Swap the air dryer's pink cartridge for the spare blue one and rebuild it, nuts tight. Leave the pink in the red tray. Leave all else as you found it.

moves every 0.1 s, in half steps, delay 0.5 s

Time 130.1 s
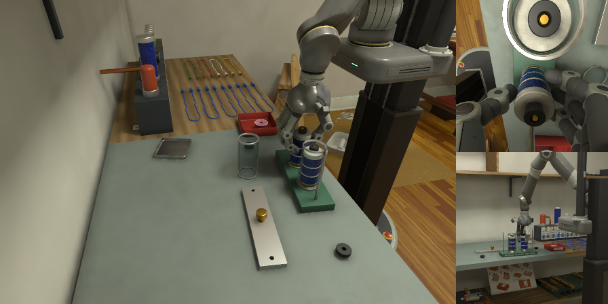C534 R554607426500600500401500489051t500465676i530528677m500540679r470528677e612462450

R385500489
R381516489
R389524488r500501501e427556460
R417526493e444548469
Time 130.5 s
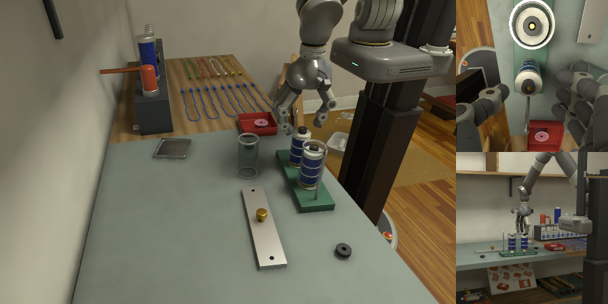C534 R551591425500600500401500488071t500453676i530545678m500547678r470544677e617455458

R449524495
R477514498
hold
hold
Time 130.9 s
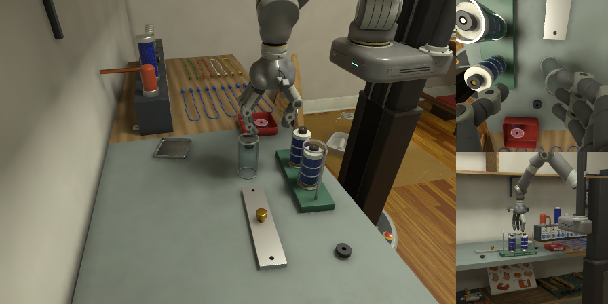C534 R526592423500600501401501489070t500452676i530545678m500546678r470545678e603463451

hold
R500524500
R499550498
R499570498
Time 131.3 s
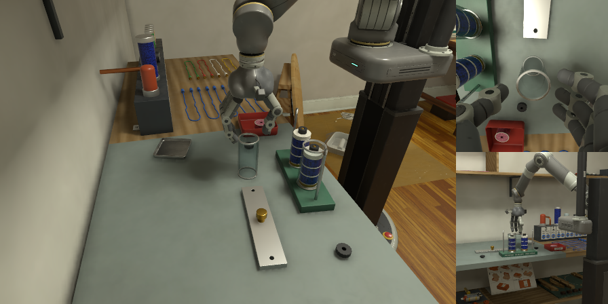C534 R516596422500600501401500489070t500452676i530545678m500546678r470546678e594471447

R499574498
R501568502
R501554502498500501500
R501538502
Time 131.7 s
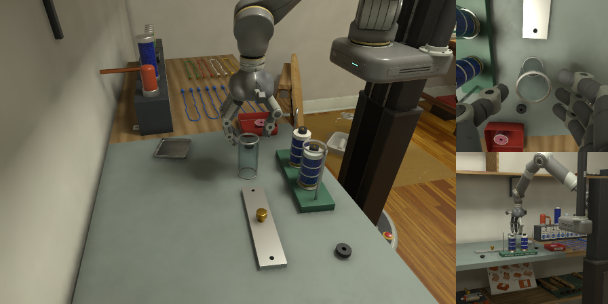C534 R517599422500600500401500489070t500452676i530545678m500546678r470546678e594472446

R500524500
R500512500
hold
hold
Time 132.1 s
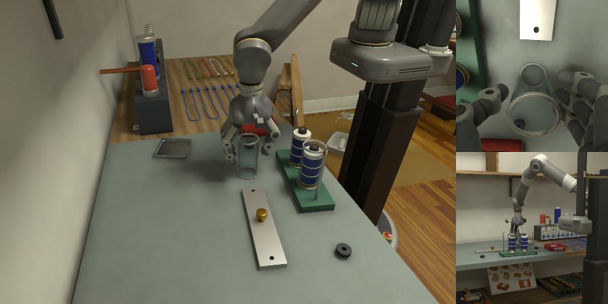C534 R516615422500600501401500488070t500452676i530545678m500546678r470546678e588479442

hold
Rt500508500i500492500m500492500r500491500
Rt500512500i500488500m500488500r500488500
Rt500512500i500488500m500488500r500488500
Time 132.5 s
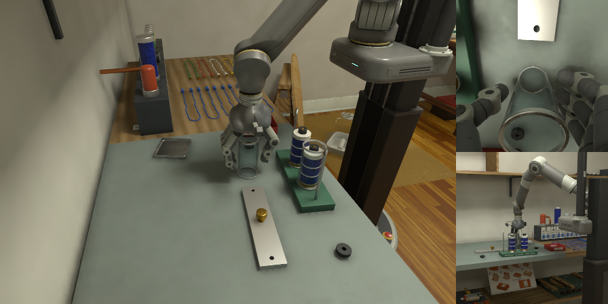C534 R516620422500600500401500489070t500452676i530545678m500546678r470546678e586483441

Rt500512500i500488500m500501500r500487500
Rt500499500i500488500m500502500r500488500
Rt500503499i500501500m500495499r500500499
Rt500506498i500502499m500489498r500502499
Rt500511497i500501498r500501498
R500488500i500499499r500499499e510496497
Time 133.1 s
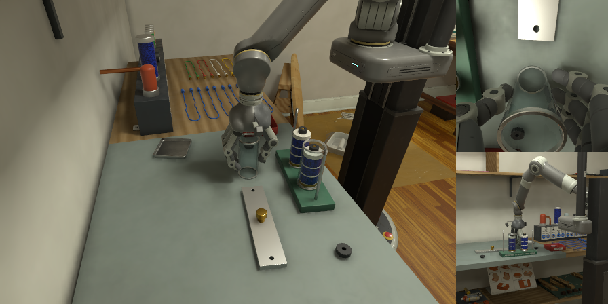C534 R516619422500600500401500489055t500460676i530535678m500539678r470536679e586482441

R500466500t500511498i500498500m500489499r500497500
R506434500m500488498r500498500
R515406502m500486498
R530390504i500498499r500497499
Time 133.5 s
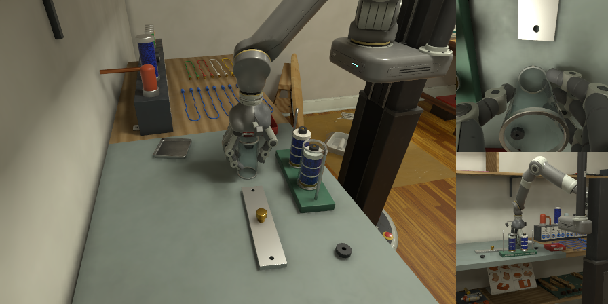C534 R516619422500600500401500489055t500462676i530530678m500540678r470530678e586482441

R551388505
R574398505e579430547
R595416508
R608440510
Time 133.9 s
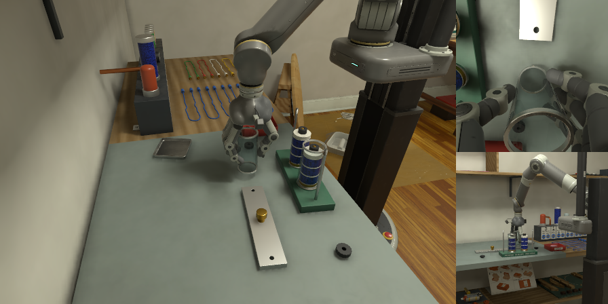C534 R517612422500600500401500488054t500464675i530529677m500541679r470528677e589478442

R608462510
R591482509
R566500507
R538506504
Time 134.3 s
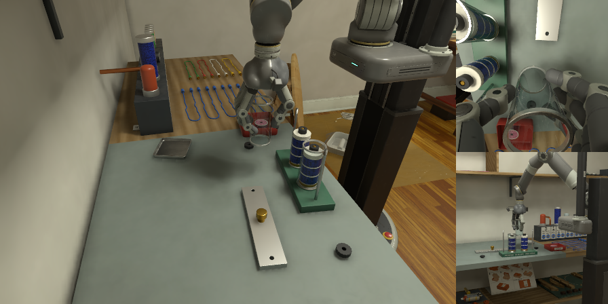C534 R527588423499600499401499489054t500464676i530528677m500541679r470528677e604462452

R515504502
hold
R500500500
hold
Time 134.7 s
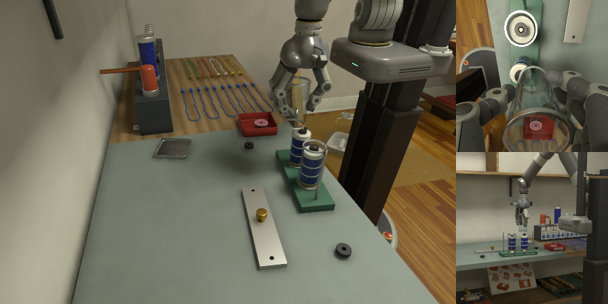C534 R550579425499600499401499489054t500464676i530528677m500541679r470528677e618451465

R500502500
R496508499
R496514499i500500501r500498500
R498520499
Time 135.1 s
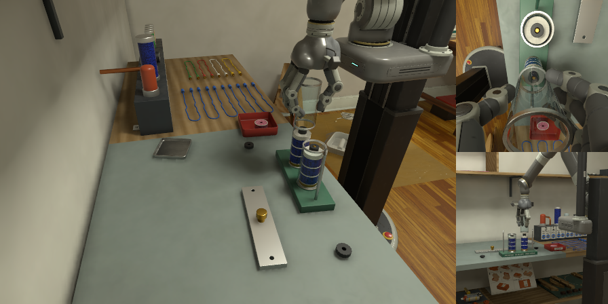C534 R555580425500600500401500489054t500464676i530528677m500541679r470528677e621450467

R500528500e500514477
R501540502
R502552501
R500560500
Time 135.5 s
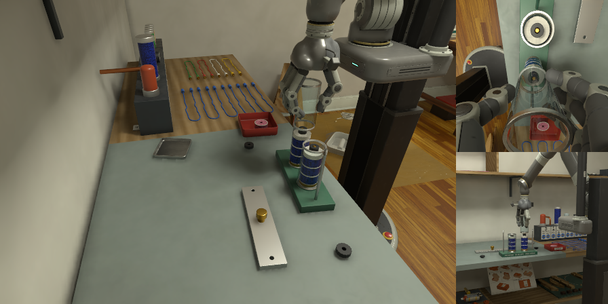C534 R554581425500600500401500489054t500464676i530528677m500541679r470528677e620450466

R500564500
R501564502
R502562501
R500558500
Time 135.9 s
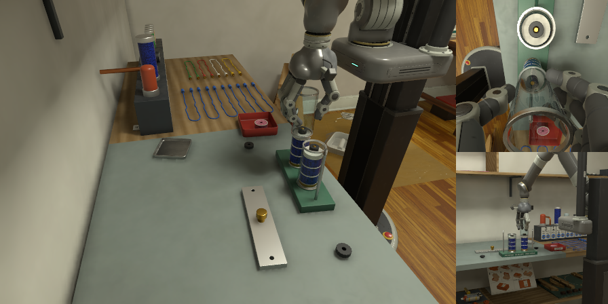C534 R554587425500600500401500489054t500464676i530528678m500541679r470528677e619453461

R500548500
R500534500
R501518502
R502506499
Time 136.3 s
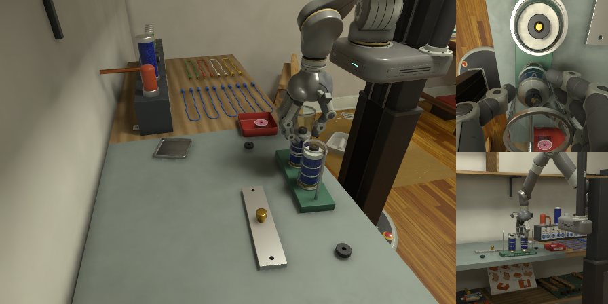C534 R554602425500600500401500489054t500464676i530528678m500541679r470528677e614459453

hold
hold
R500500500
Rt500505499m500493499r500499500
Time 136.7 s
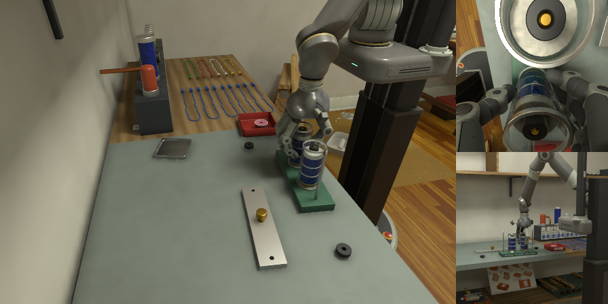C534 R554613425500600500401500489054t500464676i530528678m500541679r470528677e610465447

Rt500501500m500499500r500499500
Rt500498500i500502500m500501500r500502500
Rt500497500i500503500m500503500r500503500
Rt500496500i500505500m500504500r500505500
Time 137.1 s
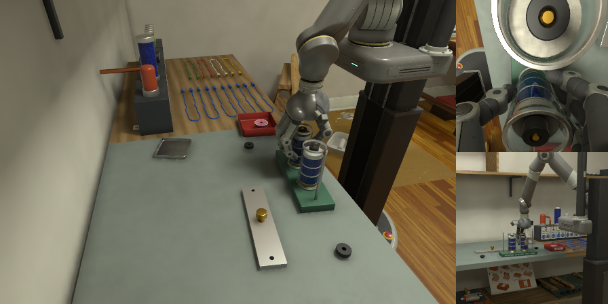C534 R554613425500600500401500488054t500464676i530528678m500541679r470528677e610465447

Rt500492500i500512500m500508500r500512500
Rt500491500i500514501r500515501
Rm500503500
Ri500506500m500498499
Rm500496500
R500498500m500497500
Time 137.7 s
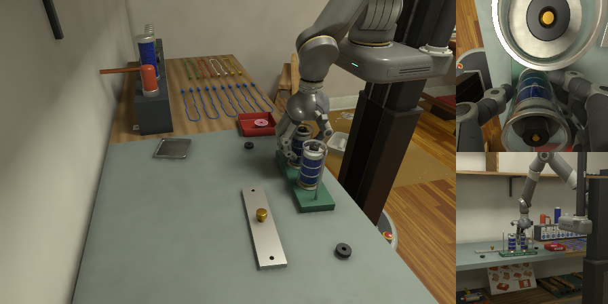C534 R554613425500600500401500489061t500460676i530532678m500545679r470532677e609465447

Ri500501500
R500486500
R500464500
R501442502e530472525
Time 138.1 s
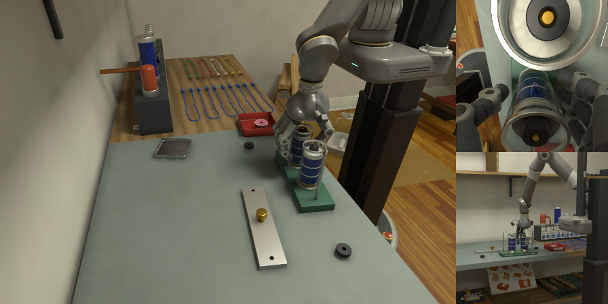C534 R554613425500600500401500489072t500452676i530545678m500548678r470545678e609465447

R501428502
R500422500
R499420498
R493428489
